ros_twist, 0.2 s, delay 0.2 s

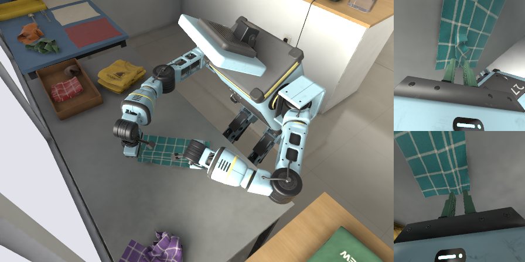R 637 -60 45, -15 -16 -98, 63 74 -22, 19. L 437 104 46, -34 -39 -85, -55 -65 52, 19. Base. Camera 809 620 954, -37 -53 -76, -82 58 0

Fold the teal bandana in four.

right_twist: {linear: {x: -0.068, y: 0.003, z: 0.007}, angular: {x: 0.11, y: -0.16, z: 0.01}}
right_gripper: {position: 0.010}
left_twist: {linear: {x: -0.009, y: -0.024, z: 0.061}, angular: {x: 0.40, y: -0.27, z: 0.14}}
left_gripper: {position: 0.010}
cmd_vel: {linear: {x: 0.000, y: 0.000}, angular: {z: 0.00}}
